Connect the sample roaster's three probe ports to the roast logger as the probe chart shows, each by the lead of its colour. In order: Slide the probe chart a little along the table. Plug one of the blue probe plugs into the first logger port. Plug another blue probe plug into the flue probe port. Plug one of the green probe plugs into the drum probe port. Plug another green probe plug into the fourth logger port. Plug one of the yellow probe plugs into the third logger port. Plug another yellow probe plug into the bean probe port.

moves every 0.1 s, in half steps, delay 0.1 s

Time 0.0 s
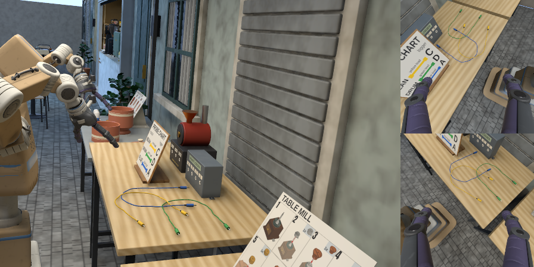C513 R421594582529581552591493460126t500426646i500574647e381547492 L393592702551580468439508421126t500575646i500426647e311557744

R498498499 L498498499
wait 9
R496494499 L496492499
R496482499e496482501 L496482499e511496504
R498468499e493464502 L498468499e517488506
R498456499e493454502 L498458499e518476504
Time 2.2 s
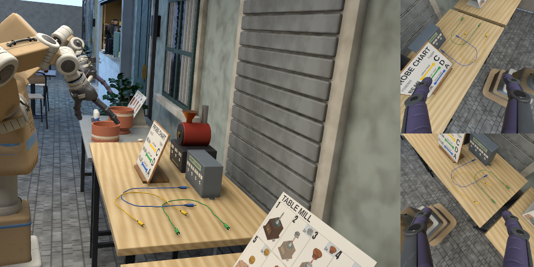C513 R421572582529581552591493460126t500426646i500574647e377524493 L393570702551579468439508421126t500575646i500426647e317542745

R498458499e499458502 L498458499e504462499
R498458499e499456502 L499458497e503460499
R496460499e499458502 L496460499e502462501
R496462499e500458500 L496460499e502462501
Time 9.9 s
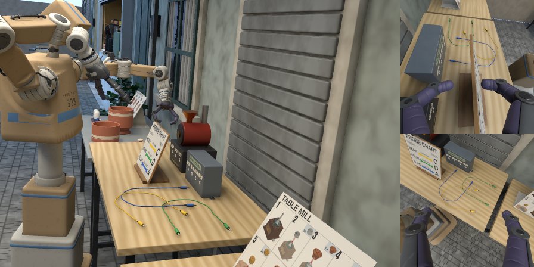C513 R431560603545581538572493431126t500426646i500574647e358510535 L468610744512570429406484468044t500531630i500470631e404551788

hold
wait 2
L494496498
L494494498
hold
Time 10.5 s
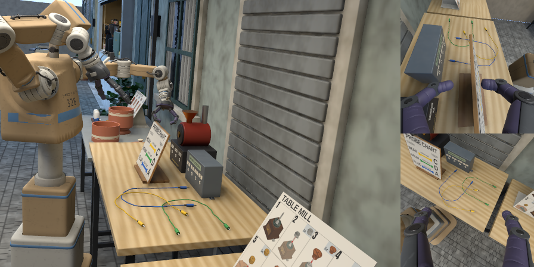C513 R431560603545581538572493431126t500426646i500574647e358510535 L467610744512570429406484468044t500531630i500470631e403551788

hold
hold
L490512496t500493500i500505500
L482526495
L476540495i500505500
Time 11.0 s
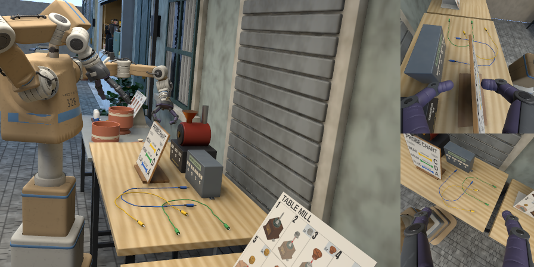C513 R431560603545581538572493431126t500426646i500574647e358510535 L467612744512570429406484469039t500528630i500471631e402553789

L472546495t500497500i500505500
L476542495i500504500
L482530495t500503500i500501500
L490514496t500498499i500507498
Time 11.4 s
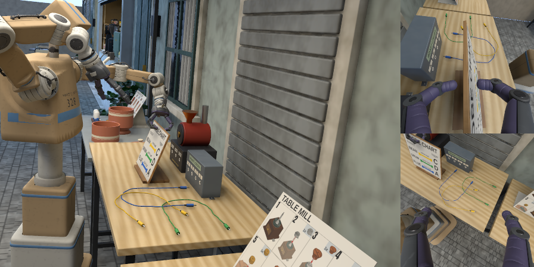C513 R431560603545581538572493431126t500426646i500574647e358510535 L462621743512570429406484469029t500523630i500477630e398559792

Lt500499500i500501500
L496498500t500496499i500507498
Lt500499501i500498501
Lt500496501i500504501
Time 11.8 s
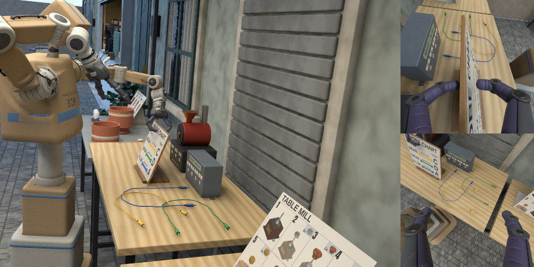C513 R431560603545581538572493431126t500426646i500574647e358510535 L461623743512570429406485469024t500522629i500481629e398559792

Li500504501
Lt500496500
Lt500496500i500505500
Li500505500
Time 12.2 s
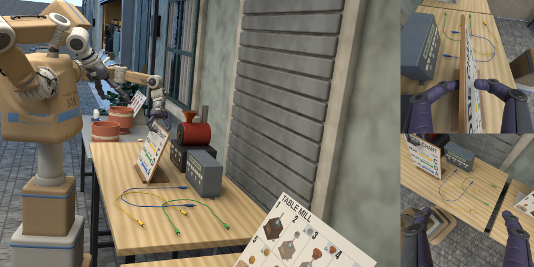C513 R431560603545581538572493431126t500426646i500574647e358510535 L461623743512570429406485469016t500518630i500485630e398559792

Lt500497500i500505500
Lt500496500i500505500
Lt500496500i500499500
Lt500496500i500499500
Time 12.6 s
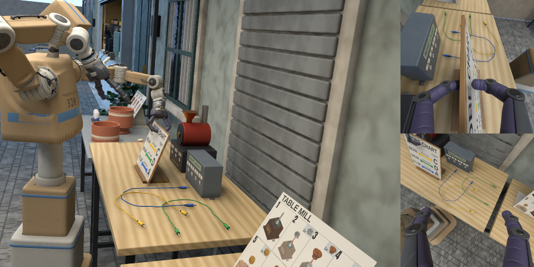C513 R431560603545581538572493431126t500426646i500574647e358510535 L461623743512570429406485469008t500514630i500488631e398559792

Lt500496500
Lt500496500
Lt500496499
Lt500498498i500506497
Lt500492494i500516491
Lt500487489i500524483
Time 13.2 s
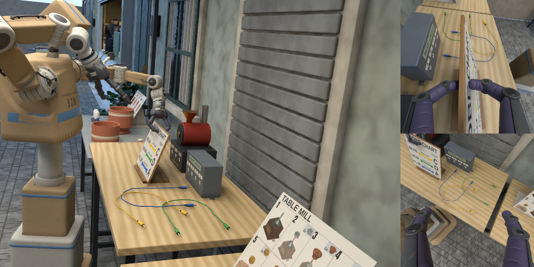C513 R431560603545581538572493431126t500426646i500574647e359510535 L461623743512570429406484469004t500509630i500489630e398559792

Lt500485488i500524482
Lt500484488i500525482
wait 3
L488492496
L478486493
L466480487
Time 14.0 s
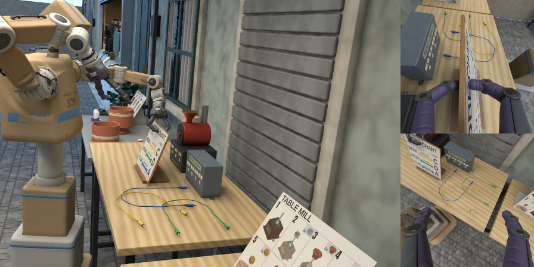C513 R431560603545581538572493431126t500426646i500574647e358510535 L460622742512570429407484468003t500509630i500489630e396559794

L456474485
L451472484
L451472484e459486521
L454476486e467490519
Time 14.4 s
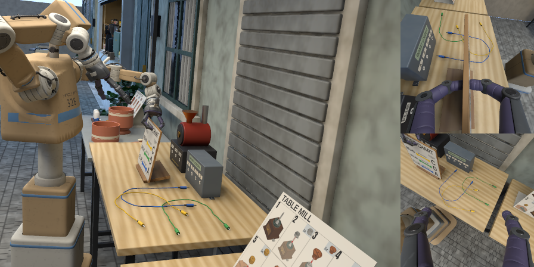C513 R431560603545581538572493431126t500426646i500574647e358510535 L451618740513570430406485468002t500509630i500490630e387558799

L456484485e470498515
L456494485e472504513
L460498487e474500511
L476502493e488502506
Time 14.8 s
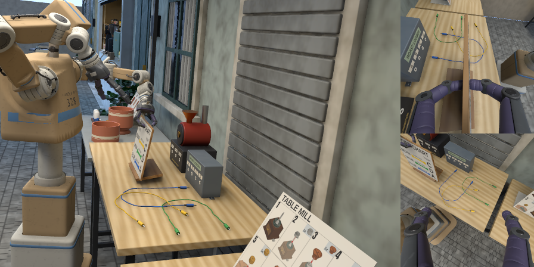C513 R431560603545581538572493431126t500426646i500574647e359510535 L443617737513570430406485468002t500509630i500490630e380558802

L494508498e502502500
L514510504
L528506507
L534506511
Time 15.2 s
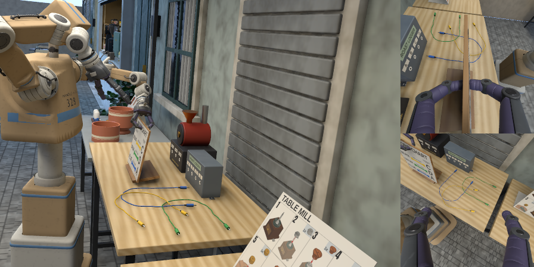C513 R431560603545581538572493431126t500426646i500574647e359510535 L443619737512570429406485469002t500509630i500490630e382559801

L538508513
L536510513
L530510511
L518506507
